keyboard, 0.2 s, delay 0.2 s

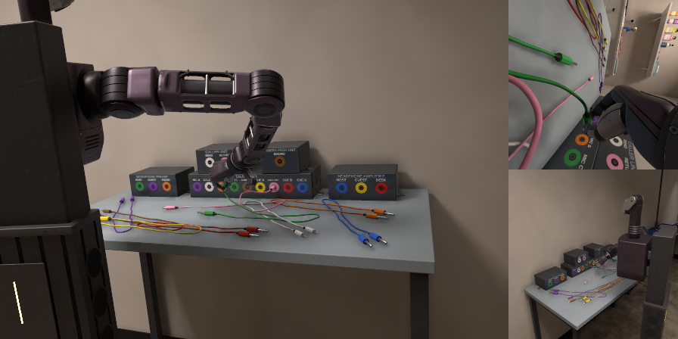R -124 293 1289, -3 64 77, -100 0 -4, 4, tips 13 27 104, 13 49 106, 6 38 53, -8 35 47, -18 35 43. Base. Camera 363, -2 19 98, 100 8 0

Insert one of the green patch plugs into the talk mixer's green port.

> d2 f1 w9 e5 x4
